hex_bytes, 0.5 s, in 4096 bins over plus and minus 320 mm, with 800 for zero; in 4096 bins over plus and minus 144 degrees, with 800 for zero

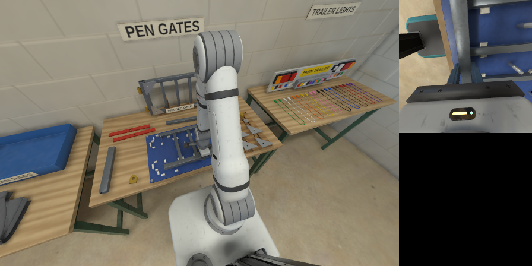R 17 714 401, 0 100 0, -31 0 95, 25. Base. Camera 776, 0 78 63, 100 0 0

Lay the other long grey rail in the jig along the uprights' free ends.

8007FB86C805807800FFF800800800
